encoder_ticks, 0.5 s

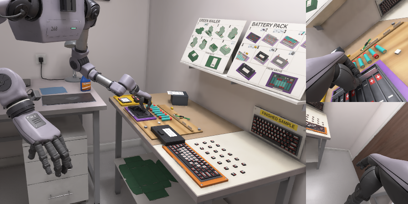R joints -31 73 116 36 -39 43, 419 -479 215, 0 0 -100, 100 0 0, 96, tips 15 -12 123, 26 105 124, 5 106 125, -16 106 122, -40 102 103. L joints -29 16 102 -30 -51 75, 301 442 44, 8 10 -99, -65 -75 -13, 0, tips 14 -38 124, 21 -51 126, 5 -52 125, -12 -42 56, -28 -39 51. Torso joints 636. Base. Camera 879 -928 593, -35 88 -32, 92 38 6
1698,2879,3369,2452,1610,2532,96,15,-12,123,26,105,124,5,106,125,-16,106,122,-40,102,103,1714,2234,3204,1702,1464,2901,0,14,-38,124,21,-51,126,5,-52,125,-12,-42,56,-28,-39,51,636,0,0,2048

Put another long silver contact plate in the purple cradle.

1691,2887,3369,2449,1617,2543,96,15,-12,123,26,105,124,5,106,125,-16,106,122,-40,102,103,1715,2231,3198,1701,1467,2902,20,15,-28,125,22,-65,124,5,-65,125,-12,-41,61,-27,-37,56,635,0,0,2048
